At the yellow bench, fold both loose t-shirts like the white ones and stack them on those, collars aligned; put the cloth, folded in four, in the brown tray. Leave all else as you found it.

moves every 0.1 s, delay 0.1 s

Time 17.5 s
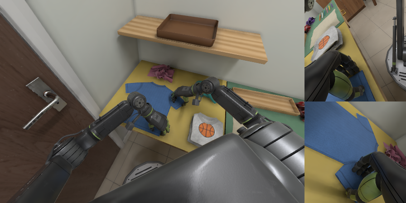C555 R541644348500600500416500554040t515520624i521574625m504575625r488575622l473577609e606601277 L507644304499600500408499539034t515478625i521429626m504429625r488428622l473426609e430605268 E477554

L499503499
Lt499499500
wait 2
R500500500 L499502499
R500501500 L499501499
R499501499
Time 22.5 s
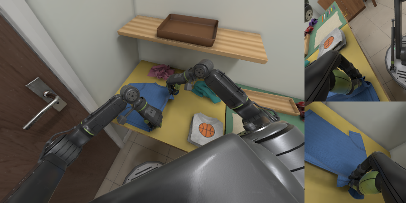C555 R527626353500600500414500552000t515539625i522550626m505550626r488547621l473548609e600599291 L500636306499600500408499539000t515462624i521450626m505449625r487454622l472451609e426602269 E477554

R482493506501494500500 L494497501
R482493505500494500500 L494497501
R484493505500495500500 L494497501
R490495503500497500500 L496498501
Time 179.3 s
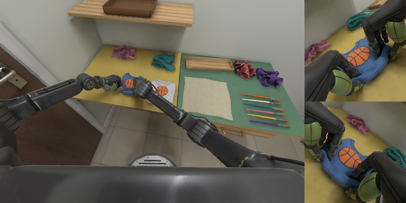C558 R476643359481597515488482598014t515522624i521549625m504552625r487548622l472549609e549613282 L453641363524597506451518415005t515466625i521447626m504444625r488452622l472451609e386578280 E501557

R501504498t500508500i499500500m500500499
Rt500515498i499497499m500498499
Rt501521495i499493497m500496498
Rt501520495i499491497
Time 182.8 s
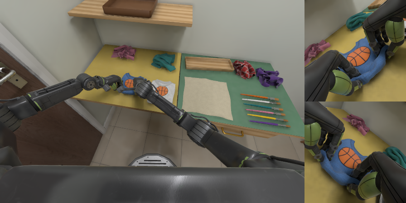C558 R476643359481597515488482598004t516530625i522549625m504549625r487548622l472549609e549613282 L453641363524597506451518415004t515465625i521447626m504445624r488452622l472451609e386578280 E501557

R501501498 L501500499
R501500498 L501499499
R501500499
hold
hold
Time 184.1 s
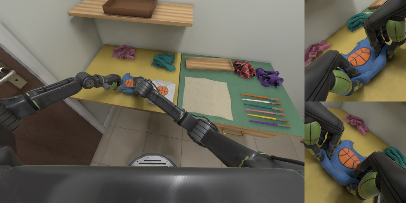C558 R476640358481597514488483598004t516530625i522549625m504549626r487547621l472549609e550613282 L453639362524597506451517414004t515465625i520447626m504445624r488452621l472451609e386577280 E501557

R502484500e503495506 L500484501
R502484500e502494507 L500484501
R503483501500501501500 L501483503500499500500
R503483503499502502500 L501482504499498499500
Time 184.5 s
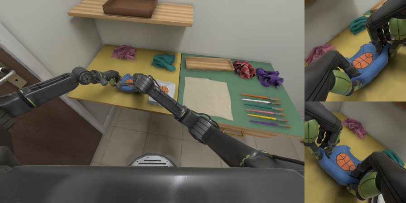C558 R477634358481597515488483598004t516530625i522549625m504549626r487547621l472549609e551611285 L452632363524597506451517414004t515465625i520447626m504445624r488452621l472451609e385575280 E501557

R503482504499502502500 L501481504498498499500
R503482503499502502500e502490511 L500482505498498499500e500491505
R503482503499502501500e506486515 L501482505498498499500
R504482504498502501500e503487513 L500482504498498499500
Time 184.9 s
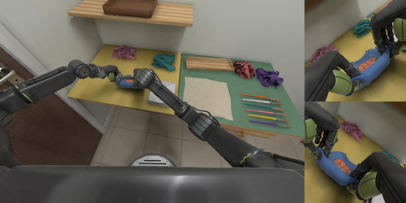C558 R478626360479597514492484598004t516530625i522549625m504549626r487547621l472549609e551608288 L452625365525597504454516413004t515465625i520447626m504445624r488452621l472451609e385572281 E501557

R503482503498502502500 L500482504499498499500
R503483502 L500483504499498500500
R502489501500501501500 L500489502499499500500
R502496500 L501496500
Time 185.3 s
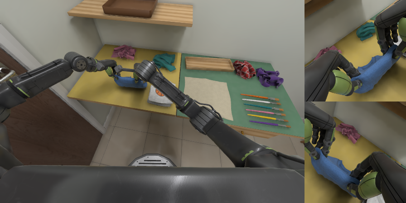C558 R479619362477597512495486599004t516530625i523549625m504549626r487547621l472549609e551604292 L452618367526596503457514411004t515465625i521447626m504445624r488452621l472451609e385569283 E501557

R501499500500500500500
hold
hold
hold
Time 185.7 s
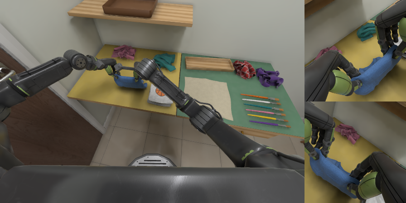C558 R479618362477597512495486599004t516530625i523549625m504549626r487547621l472549609e551604292 L452617367526596502457514411004t515465625i521447626m504445624r488452621l472451609e385569283 E501557

hold
R502491501 L501491501
R503483503 L501483504
R502480504 L502480505
R502481504e502485512 L502481505
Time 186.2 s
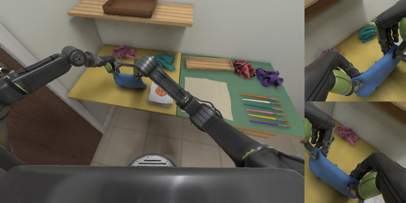C558 R479614363477597512495486599004t516530625i523549625m504549626r487547621l472549609e551602293 L452612369526596502457514411004t515465625i521447626m504445624r488452621l472451609e385568284 E501557

R502480505e506481515 L502480505
R503480505e503484512 L502480505
R503481504e499488508 L502481504
R502481504e497489507 L502481504
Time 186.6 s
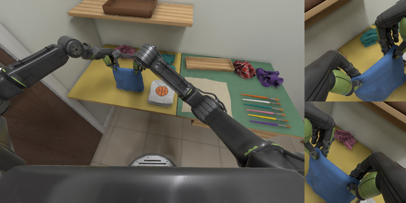C558 R480606366477597512495486599004t516530625i523549625m504549626r487547621l472549609e552596298 L453604371526596502457514411004t515465625i521447626m504445624r488452621l472451609e386565286 E501557

R501481504 L501480505
R503481504 L502481505
R506483505 L505483505
R508486505 L508486504
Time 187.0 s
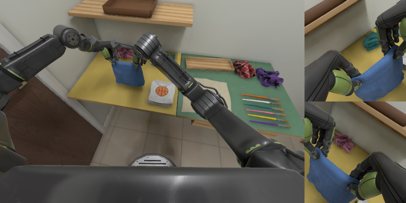C558 R480598368477597512495486599004t516530625i523549625m504549626r487547621l472549609e551591301 L454597374526596502457514411004t515465625i521447626m504445624r488452621l472451609e388562288 E501557

R510487505 L510487505
R511487504 L510487505
R510486504 L510487505
R511487505 L511487504
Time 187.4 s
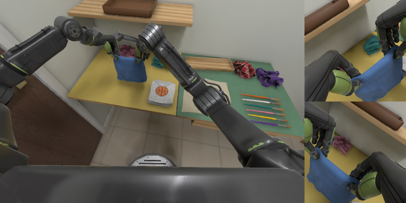C558 R484593371477597512495486599004t516530625i523549625m504549626r487547621l472549609e552588303 L457591376526596502457514411004t515465625i521447626m504445624r488452621l472451609e391560291 E501557

R519492503501500500500 L519491502501500500500
R528497501502500500500 L527497501502499499500
R532499500502500501500 L531499500502499499500e512499510
R532499500502500501500e526504496 L532499500502500499500e513498511
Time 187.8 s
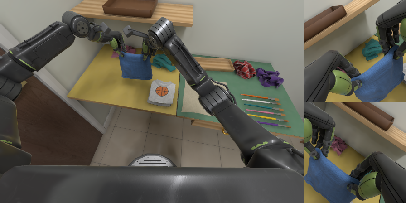C558 R493591372477596514496485599004t516530625i523549625m504549626r487547621l472549609e558588303 L467589378527596504458515411004t515465625i521447626m504445624r488452621l472451609e395559295 E501557

R531498500502501500500e529501497 L531498500503500499500
R531499499502501500500e527502495 L530500500
R531498499503500500500e525503493 L531498500502499499500
R531499500 L531498500502499499500
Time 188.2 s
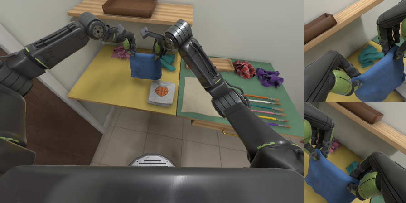C558 R507590373477596517496481598004t516530625i523549625m504549626r487547621l472549609e569589301 L480589378528596506458518411004t515465625i521447626m504445624r488452621l472451609e401559300 E501557

R531499500502501500500 L531499500502500499500
R531499500502501500500 L530499500502500499500
R531500500502500500500 L530500499502499499500
R531498500503500500500 L530499500503499499500
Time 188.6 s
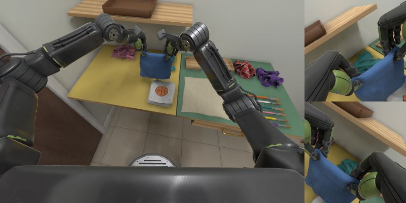C558 R520590373477595520497478598004t516530625i523549625m504549626r487547621l472549609e579591297 L493589379530595509459522411004t515465625i521447626m504445624r488452621l472451609e408560304 E501557

R531499500502501501500 L530499500
R528499500502501501500 L528499500502500499500
R518499500 L517499499
L505499499
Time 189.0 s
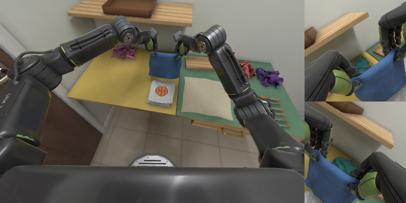C558 R532590374476594524498475597004t516530624i523549625m504549626r487547621l472549609e588592292 L506589379531594513460525412004t515464625i521447626m504445624r488452621l472451609e417561308 E501557

hold
hold
hold
hold
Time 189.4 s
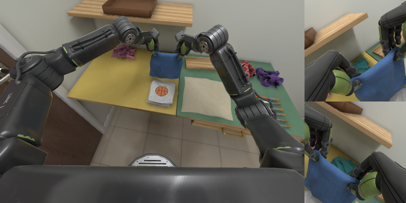C558 R533590374476594524498475597004t516530624i523549625m504549626r487547621l472549609e589592291 L506589379531594513460525412004t515464625i521447626m504445624r488452621l472451609e418561309 E501557

L499498498
hold
hold
hold
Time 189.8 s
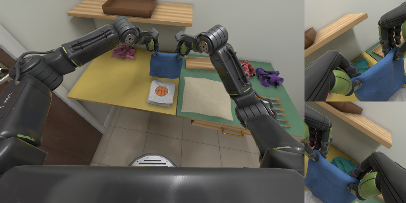C558 R533590374476594524498475597004t516530624i523549625m504549626r487547621l472549609e589592291 L506589379531594513460525412004t515464625i521447626m504445624r488452621l472451609e418561309 E501557

hold
hold
hold
hold
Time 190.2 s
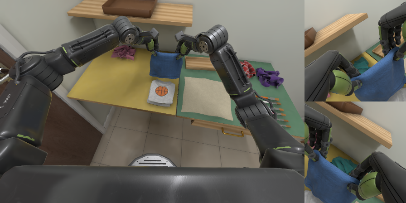C558 R533590374476594524498475597004t516530624i523549625m504549626r487547621l472549609e589592291 L506589379531594513460525412004t515464625i521447626m504445624r488452621l472451609e418561309 E501557

hold
hold
hold
hold
hold
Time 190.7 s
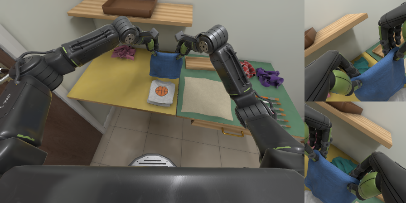C558 R533590374476594524498475597004t516530624i523549625m504549626r487547621l472549609e589592291 L506589379531594513460525412004t515464625i521447626m504445624r488452621l472451609e418561309 E501557

hold
hold
R500504502 L500504503
R501509506 L501509506e506502502
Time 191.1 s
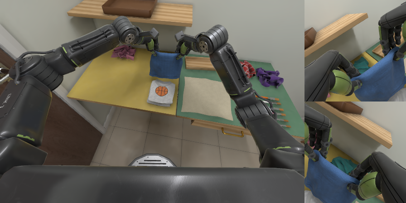C558 R533590374476594524498475597004t516530624i523549625m504549626r487547621l472549609e589592291 L506589379531594513460525412004t515464625i521447626m504445624r488452621l472451609e418561309 E501557

R501511508 L502511507e505502501
R501511507 L502510507
R500511502 L501511503
R500511499 L500511499
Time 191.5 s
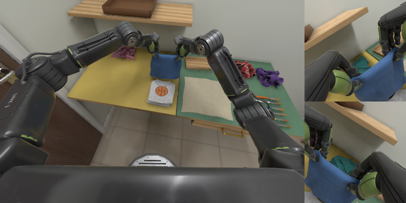C558 R533596377476594524498475597004t516530624i523549625m504549626r487547621l472549609e588594291 L507594383531594512460525412004t515464625i521447626m504445624r488452621l472451609e420562309 E501557

R500511498 L499511497
R500511497 L498511496501499500500
R498508491502500500500 L498507492502499499500
R497503486504501500500 L497504486503499499500
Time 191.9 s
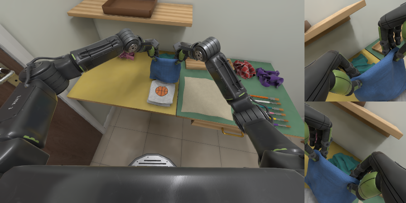C558 R533601376476594524498475597004t516530624i523549625m504549626r487547621l472549609e588596288 L507599382531594514461526412004t515464625i521447626m504445624r488452621l472451609e420565309 E501557

R497501484504501500500 L496502483503499498500
R497501483504501500500 L496501483503499498500
R497502484504501500500e507506489 L497502484503499498500
R497502485504501501500 L497502485504499498500
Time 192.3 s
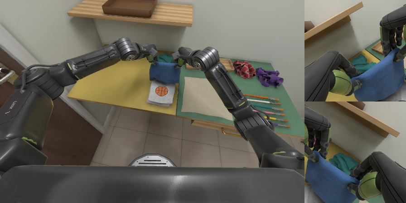C558 R532602370477592531500469595004t516530624i523549625m504549626r487547621l472549609e590601284 L505601376534592519463531412003t515464625i521447626m504445624r488452621l472451609e415569306 E501557

R497502484503501501500 L497502484504500499500
R497502484503500500500 L497502484503500499500
R497503485504500500500 L497503485503499498500
R497505486505501500500 L497505485504499498500
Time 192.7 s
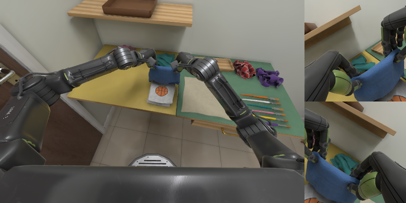C558 R531604364476590536501463593004t516530624i523549625m504549626r487547621l472549609e593604278 L504602369536590524465537414003t515464625i521447626m504445624r488452621l472451609e410574302 E501557

R498506486505501500500 L497506486504499498500e491510491
R498506486504501501500 L497506486504499498500
R497505486504501501500 L497505486504499498500
R497505486505501500500 L497505486504499498500
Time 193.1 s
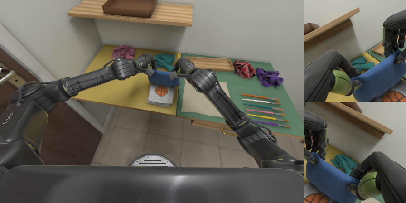C558 R530607358476587542503457590004t516530624i523549625m504549626r487547621l472549609e594608272 L503605364538587530468543416003t515464625i521447626m504445624r488452621l472451609e406579298 E501557

R497506486504501500500 L497506486504499498500
R498506487504501500500 L497506487504499498500
R498506488505501501500 L498507488504499498500
R498508489505501501500 L498508488504499498500
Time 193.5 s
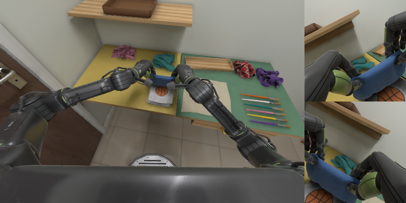C558 R529610353477584548504451587004t516530624i523549625m504549626r487547621l472549609e594612265 L502608358540584536470549418003t515464624i521447626m504445624r488452621l472451609e404585293 E501557

R498508489504501500500 L498508489504499498500
R498509489504501500500 L498508490504499498500
R498509490505501500500 L498509490504499498500
R498508489505501501500 L498509489504499498500
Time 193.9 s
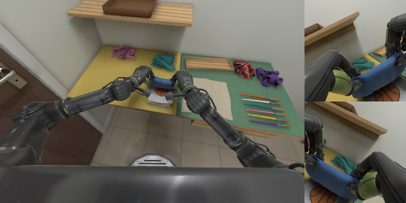C558 R528614349477581554506445584004t516530624i523549625m504549626r487547621l472549609e593616258 L501612354542580542473555421003t515464624i521447626m504445624r488452621l472451609e402592288 E501557

R498508489504501501500 L498509489504499498500
R498508490504501500500e499505484 L498508489503499498500
R498509491504501500500e499504485 L498508490503499498500
R499509492503501500500 L499509492503500499500
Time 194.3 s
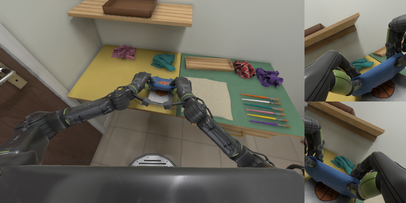C558 R527617345477577560507440580004t516530624i523549625m504549626r487547621l472549609e592619250 L500616350544577546476560423003t515464624i521447626m504444625r488452621l472451609e401598282 E501557

R499509493503501500500 L499509493503500499500e499507491
R499509493503501500500 L499509493503499498500
R499509493503501501500 L499509492
R499509493503500501500 L499509493502499499500
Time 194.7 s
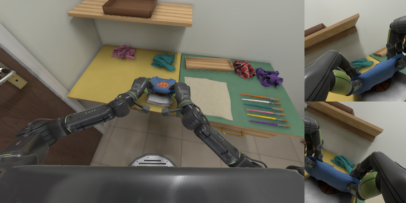C558 R526622342478574564509437577004t516530624i523549625m504549626r487547621l472549609e590621244 L500620347545574550478564426003t515464624i521447626m504444625r488452621l472451609e401602277 E501557

R499509493503500500500 L499509493503499499500
R499508493503501500500 L499508493503500499500
R499505495 L499504496
hold
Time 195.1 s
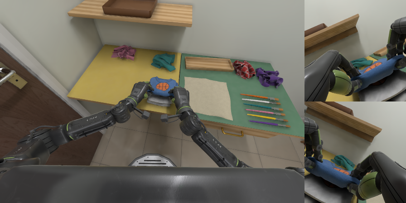C558 R526626340478571567509434574004t516530624i523549625m504549626r487547621l472549609e588623237 L499624345546571553480566428003t515464624i521447626m504444625r488452621l472451609e402606271 E501557

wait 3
L500499499
hold
L500500500
hold
hold
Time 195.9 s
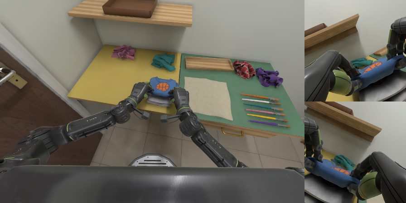C558 R526626339478571567510434574004t516530624i523549625m504549626r487547621l472549609e588623237 L499624345546571553480566428003t515464624i521447626m504444625r488452621l472451609e402607271 E501557

hold
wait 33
R500502498501500500500 L500502498
R500506497 L500506496501499499500
R500508496501500500500 L500508496502499499500
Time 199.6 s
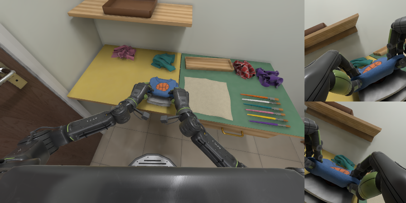C558 R526627339478571567510433574004t516530624i523549625m504549626r487547621l472549609e588623236 L499625345546571553480567428003t515464624i521447626m504444625r488452621l472451609e402607271 E501557

R500507496502500500500 L499507496
R499507497 L499507496501500499500
R499507497502501500500 L499507497501500499500
L500504498
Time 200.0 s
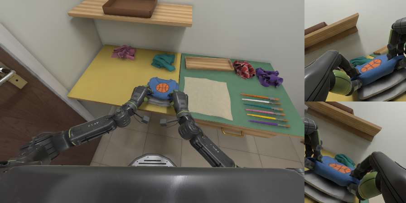C558 R525630338478569569510432572004t516530624i523549625m504549626r487547621l472549609e586624232 L499629343547569555481568429003t515464624i521447626m504444625r488452621l472451609e403610267 E501557

R500501499 L500500499501500500500
hold
hold
hold
R501498501 L501498500
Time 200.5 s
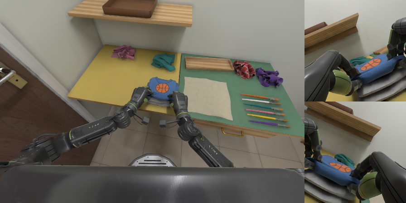C558 R525631338479569569510431572004t516530624i523549625m504549626r487547621l472549609e585624231 L499630343547569556481569430003t515464624i521447626m504444625r488452621l472451609e403611265 E501557

R501497502t501514496i498494498m500498498r500504501l499504501 L501497502t502487496i500509497m500500499r499496501l499496501
R501497502t500504499i499507501m499509500r500511501l499510501 L501497502t501499498i501495500m500494500r499489501l499490501
R500497502t499497500i499515501m500513499r500515500l499518500 L501497502t500509500i500488500m500490501r500486500l499483501
R500497502t499495500i499516500m500516499r500515500 L501497502t500511500i499487499m500490500r500484500l501484499
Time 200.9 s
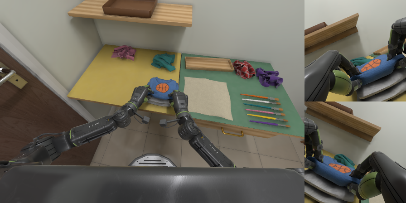C558 R526631338479569569510431572007t515531624i522552626m504554626r487554622l471555610e585624232 L499629344547569555481569430006t515464624i522444627m504440625r487446622l471444610e403611266 E501557

R500497502t499494500i499516498r501510499l501508499 L500497502t500511501i499486499r501490499
R501497502t500497500i500507498r500506500l501506500 L500497502t500505500i500495499m500497500r500494500l501495499
R501497502i500502499m500501500r500503500 L500497502t500501500i500500499
Ri500499500
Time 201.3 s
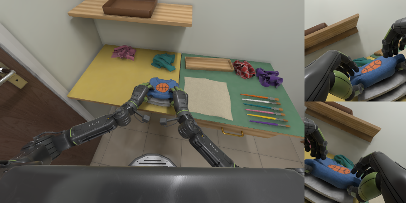C558 R526629339479569569510431571027t515526624i521568625m504568625r487567622l472568609e585624233 L499628345547569556481569430028t515475624i521431626m504432625r487433622l472431609e403610267 E501557

hold
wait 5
R499499499
hold
hold
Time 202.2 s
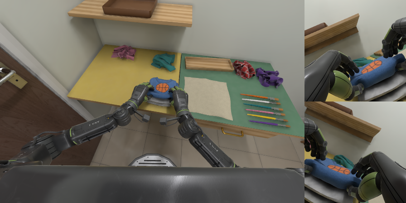C558 R525629340479569569510431572027t515526624i521568625m504567625r487568622l472570610e585624233 L499628345547569556481569430027t515474624i521433625m504432625r487433622l472431609e403610267 E501557

hold
R501499496 L498499496e497498500
R501498492 L496498492e494497498
R501498490 L496497491
R501498489e505497494 L496498491
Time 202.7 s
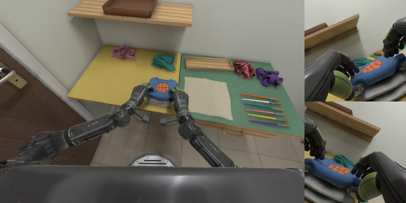C558 R526629338479569569510431572026t515526624i521568625m504567625r487568622l472570610e586624232 L498627343547569556481569430027t515474624i521433625m504432625r487433622l472431609e402609267 E501557

R501498490 L495498491
R502498490 L495498491
R503495488 L493495490
R505492486 L490493489
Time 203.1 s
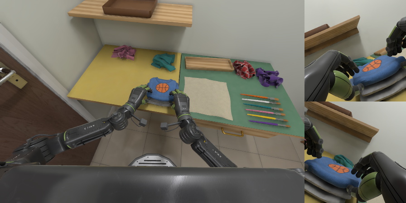C558 R526628333479569569510431572026t515526624i521568625m504567625r487568622l472570610e587623228 L496627340547569556481569430027t515474624i521433625m504432625r487433622l472431609e399609264 E501557

R506491485 L490491488
R506492485 L490491489
R505491486 L489491489
R505492487 L490492490
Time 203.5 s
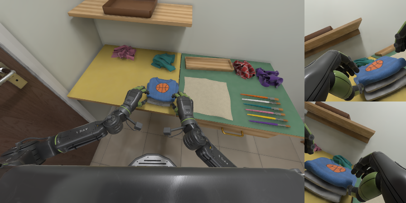C558 R529625327479569569510431572026t515526624i521568625m504567625r487568622l472570610e591621223 L492623335547569556481569430027t515474624i521433625m504432625r487433622l472431609e394606261 E501557

R503495492 L494495494
R501498498
hold
hold
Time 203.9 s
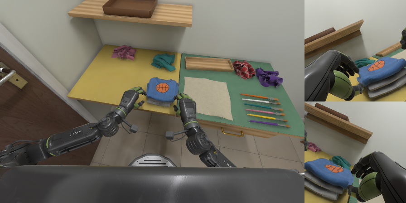C558 R530623324479569570510431571026t515526624i521568625m504567625r487568622l472570610e593619221 L489621332547569556481569430027t515474624i521433625m504432625r487433622l472431609e391604259 E501557

hold
hold
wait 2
R506499506494500501500t500489500i500511500m500511500r500511500l500511500 L498499509494499501500t500511500i500489500m500490500r500489500l500489500
R512499513489501503500 L495499517489499502500
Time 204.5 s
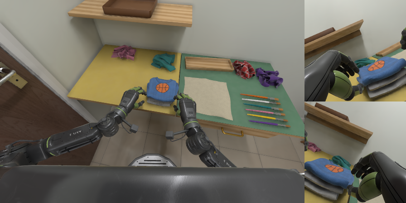C558 R530623324479570569510432572027t515526624i521568625m504567625r487568622l472570610e592620221 L489622332546570555481568429027t515474624i521433625m504432625r487432622l472430609e391604259 E501557

R514499516488501503500 L493499520488499502500t500509500
R514499515487501502500e518491530 L493499519487499502500m500497500e496479526
R514498515487501502500e518489531 L493499519487499503500r500499500
R514498515487501503500 L493498519487499503500
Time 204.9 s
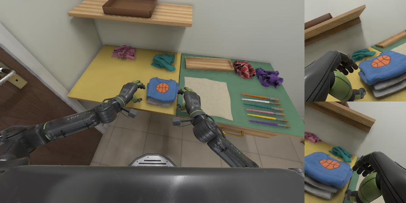C558 R536623330477580555514447584048t515515624i521579625m504578625r487579622l472581610e599617232 L486622340543580541481553417047t515484624i521422625m504422625r487422622l472420609e390597268 E501557

R513499514487501503500 L494499519487499502500
R512500514487500503500 L495499519488499502500
R510503519488500503500 L498502521488499502500
R508506523489500503500 L501506523488500501500
